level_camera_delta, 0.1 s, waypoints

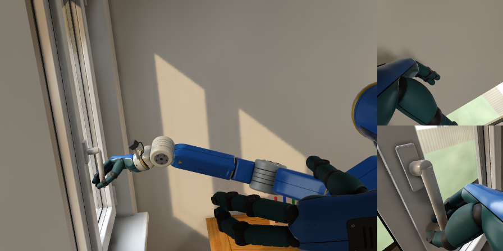R -322 502 1248, -75 54 -39, -50 -7 86, 16, tips 16 29 124, 21 59 126, 4 60 125. L 68 190 425, -43 -1 90, 90 -13 42, 96, tips 15 12 123, 21 -106 124, 4 -106 125. Base. Camera 1711, -3 27 96, 100 9 0

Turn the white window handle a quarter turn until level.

R500500500500501500489t499505500i500492500m500493500 L500500500500500500500 B500500501
